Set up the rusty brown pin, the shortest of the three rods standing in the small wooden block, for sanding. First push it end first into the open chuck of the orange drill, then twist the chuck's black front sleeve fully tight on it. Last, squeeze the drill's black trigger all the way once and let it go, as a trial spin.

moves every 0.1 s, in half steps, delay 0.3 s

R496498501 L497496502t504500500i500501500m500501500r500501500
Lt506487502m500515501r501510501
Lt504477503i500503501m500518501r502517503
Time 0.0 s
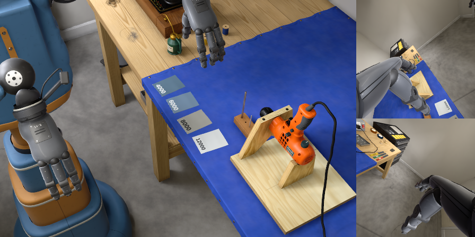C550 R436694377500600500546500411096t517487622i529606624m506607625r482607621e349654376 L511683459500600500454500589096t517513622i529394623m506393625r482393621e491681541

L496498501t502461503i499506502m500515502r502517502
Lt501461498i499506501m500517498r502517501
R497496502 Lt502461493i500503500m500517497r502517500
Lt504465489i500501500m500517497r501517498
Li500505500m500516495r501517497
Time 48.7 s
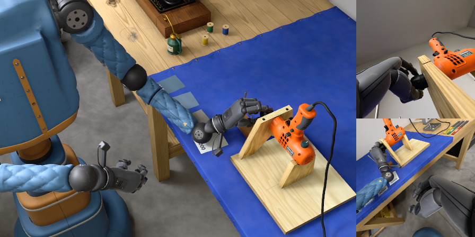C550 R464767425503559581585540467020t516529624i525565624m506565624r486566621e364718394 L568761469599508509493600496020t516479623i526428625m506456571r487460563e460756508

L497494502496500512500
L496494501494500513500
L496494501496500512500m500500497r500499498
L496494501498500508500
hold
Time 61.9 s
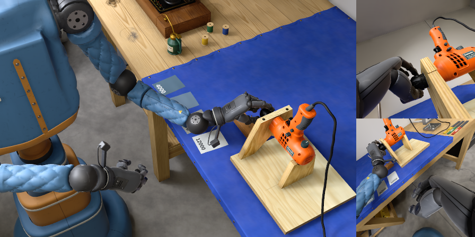C550 R465767425503559581585540467020t516529624i525565624m506565624r486566621e364718394 L568761469593537506465592481020t516479623i526429625m506455563r486457556e450760506

L494494499499500503500
hold
hold
L494494499499500503500
hold
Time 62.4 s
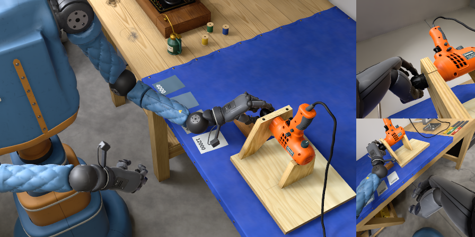C550 R465767425503559581585540467020t516529624i525565624m506565624r486566621e364718394 L568761469593537506464591481020t516479623i526429625m506455563r486457556e450760506

L494494499498502504500
hold
hold
hold
L494494499499500503500
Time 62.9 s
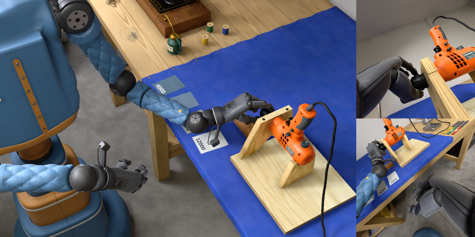C550 R465767425503559581585540467020t516529624i525565624m506565624r486566621e364718394 L568761469592538505463591480020t516479623i526429625m506455563r486457556e450761506

hold
hold
L494494499499500503500
hold
hold
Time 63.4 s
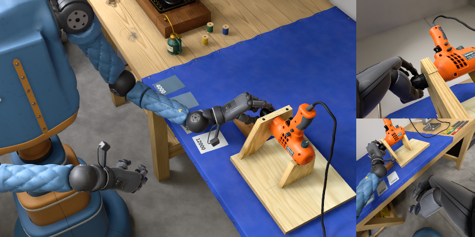C550 R465767425503559581585540467020t516529624i525565624m506565624r486566621e364718394 L568761469592539505463591480020t516479623i526429625m506455563r486457556e450761506

hold
L494494499499500503500
hold
hold
L494494499499502503500
hold
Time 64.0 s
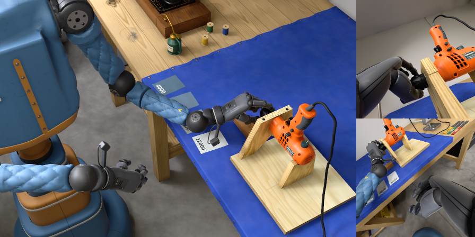C550 R465767425503559581585540467020t516529624i525565624m506565624r486566621e364718394 L568761469592540506462590479020t516479623i526429625m506455563r486457556e449761505

L494494499499500503500
hold
L494494499499500503500
hold
hold
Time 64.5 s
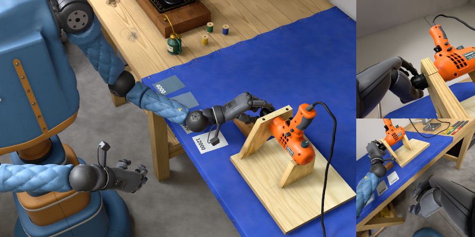C550 R465767425503559581585540467020t516529624i525565624m506565624r486566621e364718394 L568761469591541505461590479020t516479623i526429625m506455563r486457556e449761505

L494494499499500503500
hold
L494494499499502503500
hold
L494494499499500503500
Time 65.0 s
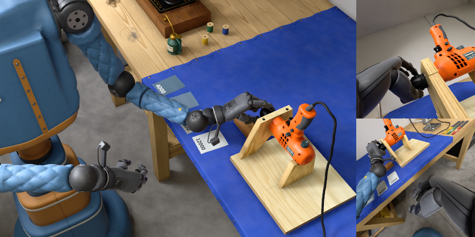C550 R465767425503559581585540467020t516529624i525565624m506565624r486566621e364718394 L568761469591541505461589479020t516479623i526429625m506455563r486457556e449761505

Li497538484
L494494499499500503500
hold
L494494499499502503500
hold
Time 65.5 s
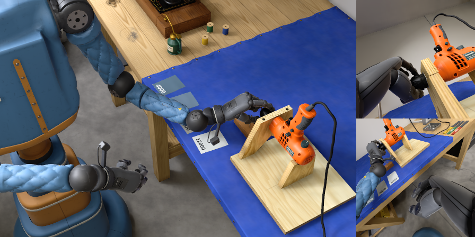C550 R465767425503559581585540467020t516529624i525565624m506565624r486566621e364718394 L568761469591542505460589479020t516479623i526429625m506455563r486457556e449761505

L494494499499500503500
hold
L494494499499500503500
hold
hold
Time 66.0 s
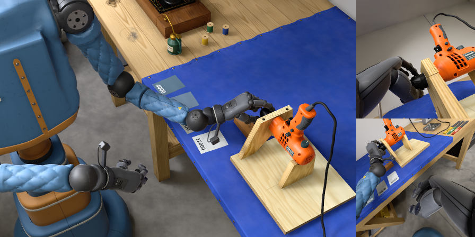C550 R465767425503559580585540467020t516529624i525565624m506565624r486566621e364718394 L568761469590543505459589478020t517479623i526429625m506455563r486457556e449761504

L494494499498500504500
hold
hold
hold
L494494499499502503500
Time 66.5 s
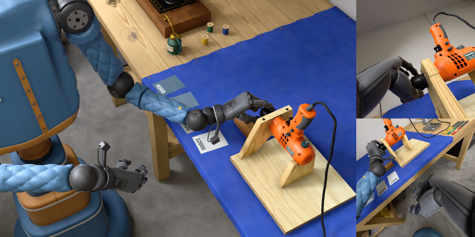C550 R465767425503559581585540467020t516529624i525565624m506565624r486566621e364718394 L568761469590544505458588477020t516479623i526429625m506455563r486457556e448761504

hold
L494494499499500503500
hold
hold
hold
L494494499499502503500
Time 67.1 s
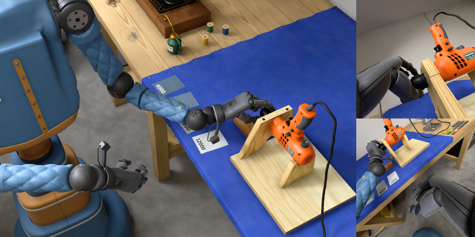C550 R465767425503559580585540467020t516529624i525565624m506565624r486566621e364718394 L568761469589544504458588477020t516479623i526429625m506455563r486457556e448761504

hold
L494494499499500503500
hold
L494494499499500503500
hold
hold
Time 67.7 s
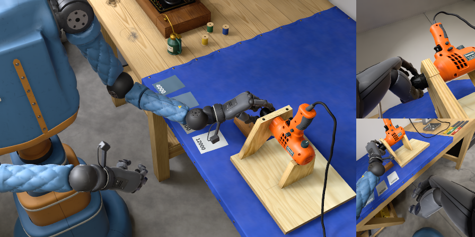C550 R465767425503559580585540467020t516529624i525565624m506565624r486566621e364718394 L568761469589545504457587477020t517479623i526429625m506455563r486457556e448761504

L494494499499502503500
hold
L494494499499500503500
hold
L494494499499500503500
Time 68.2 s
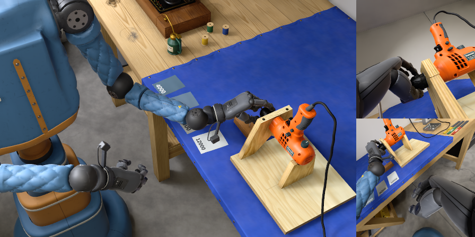C550 R465767425503559581585540467020t516529624i525565624m506565624r486566621e364718394 L568761469589546504456587477020t517479623i526429625m506455563r486457556e448761503

hold
hold
L494494499499502503500
hold
L494494499498500504500
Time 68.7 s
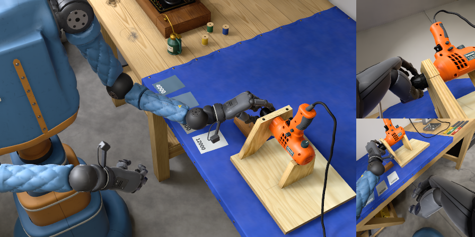C550 R465767425503559581585540467020t516529624i525565624m506565624r486566621e364718394 L568761469588547504455586476020t517479623i526429625m506455563r486457556e448761503

L494494499499500506500
hold
L494494499499500503500
L494494499498500504500
hold
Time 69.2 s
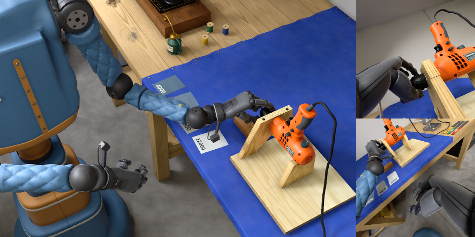C550 R465767425503559580585540467020t516529624i525565624m506565624r486566621e364718394 L568761469588548503454585475020t516479623i526429625m506455563r486457556e447761502

L494494499498502504500
hold
L494494499501500504500
L494494499501500504500
L494494499498500504500
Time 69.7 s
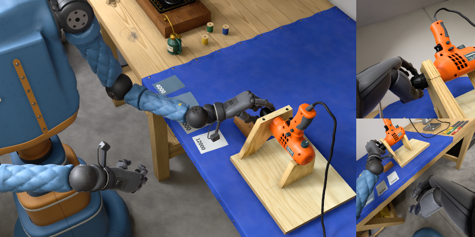C550 R465767425503559581585540467020t516529624i525565624m506565624r486566621e364718394 L568761469587550503452584475020t516479623i526429625m506455563r486457556e447762502

hold
L494494499498502504500
hold
L494494499501500504500
L494494499501500504500
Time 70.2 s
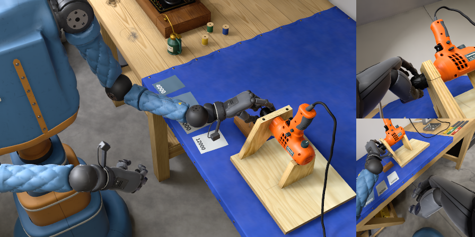C550 R465767425503559581585540467020t516529624i525565624m506565624r486566621e364718394 L568761469586551503451583474020t517479623i526428625m506455563r486457556e447762501

L494492499498500504500e504498502
Le507498507
L494494499499502503500
L494494499498502504500
hold
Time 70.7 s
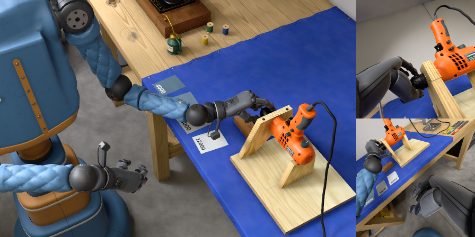C550 R465767424503559581585540467020t516529624i525565624m506565624r486566621e364718394 L568761469585553502449582473020t517479623i526428625m506455563r486457556e447761501

L494494499501500504500
L494492499499500506500
hold
hold
L494494499498500504500
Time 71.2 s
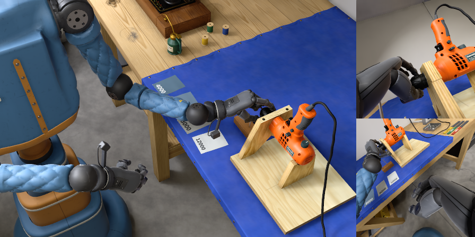C550 R464767425503559581585540467020t516529624i525565624m506565624r486566621e364718394 L568761469584555501448581473020t517479623i526428625m506455563r486457556e447761502

hold
hold
L494492499501502504500
L494492499499502506500
hold
